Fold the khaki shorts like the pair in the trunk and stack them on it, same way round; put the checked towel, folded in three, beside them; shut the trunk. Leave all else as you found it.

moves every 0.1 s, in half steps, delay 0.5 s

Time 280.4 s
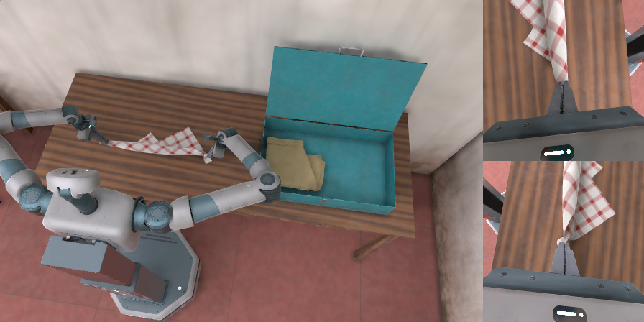C565 R464927453460591507518500598002e531840377 L329927473531595497489500401004e234837443

R491546446 L491548446e494522492
R493546450 L491546452e492522492
R495532464 L493532464
hold
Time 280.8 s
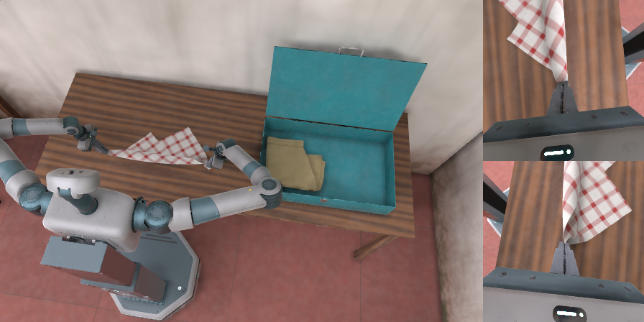C565 R463936444460591508518500598002e532842372 L328936464531595497489500401004e232842441

hold
hold
hold
hold
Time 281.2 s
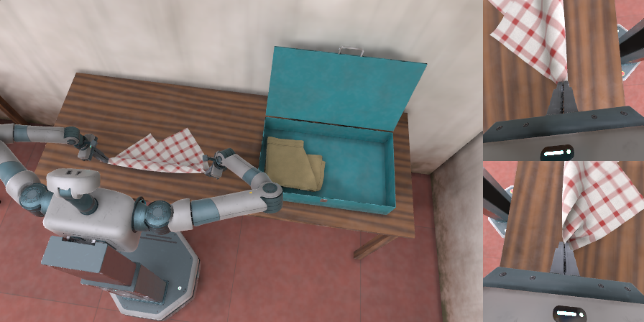C565 R461944436460591507518500598002e533845369 L327944456531595497489500401004e231845439

hold
R500498498 L502500498
hold
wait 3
R500498498 L498498498
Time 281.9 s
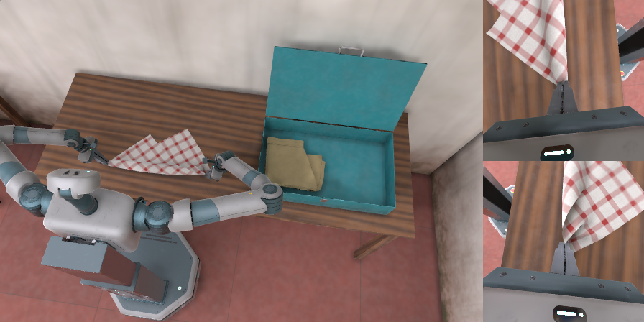C565 R461945435460591507518500598002e533845368 L327945456531595497489500401004e231846439

hold
R500498500500500500510
R500498500500500500508
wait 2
R500498498500500500511
